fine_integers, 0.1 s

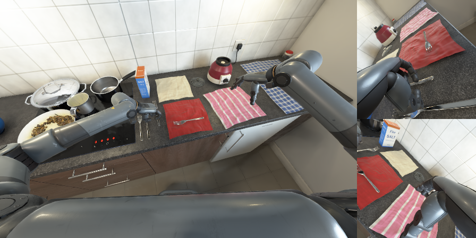R 535 -320 1119, -1 1 -100, 90 43 0, 96, tips 17 -13 122, 29 106 123, 6 107 125, -18 107 121. L 536 135 932, 1 0 -100, -50 86 -1, 7, tips 17 -30 108, 25 -63 109, 6 -44 75, -13 -40 66. Base. Head -2 55. Camera 122 -2 1520, 57 -2 -82, -3 -100 0
53480,-32027,111875,-16718,-26490,-8,9600,1690,-1275,12192,2906,10599,12348,560,10703,12460,-1798,10685,12106,53606,13496,93195,-8156,30220,-113,732,1739,-2969,10753,2543,-6320,10906,560,-4382,7468,-1308,-3986,6645,0,0,0,-334,9612

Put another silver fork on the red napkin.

53461,-32062,111883,-16718,-26491,-10,9600,1682,-1267,12195,2905,10594,12350,560,10697,12462,-1797,10676,12109,53590,13444,93217,-8200,30226,-83,751,1748,-2975,10753,2572,-6272,10906,560,-4384,7479,-1325,-3984,6656,-6,0,-1,-327,9611
